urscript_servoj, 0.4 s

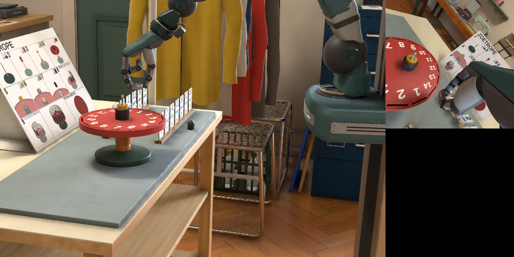R joints -6 16 113 14 -1, 597 67 178, 0 -1 -100, 99 11 0, 11, tips 15 29 124, 15 65 126, 7 45 63. Torso joints 600. Camera 363 1689 541, 5 -96 -28, -100 -6 2
servoj([-0.0964, 0.2763, 1.9706, 0.2521, -0.0130])
rq_move(225)
set_thumb([0.015, 0.029, 0.124])
set_index([0.015, 0.065, 0.126])
set_middle([0.007, 0.045, 0.063])
set_torso([0.600])

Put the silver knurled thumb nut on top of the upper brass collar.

servoj([-0.2606, 0.3313, 1.8078, 0.3581, 0.0000])
rq_move(255)
set_thumb([0.016, 0.036, 0.122])
set_index([0.016, 0.056, 0.123])
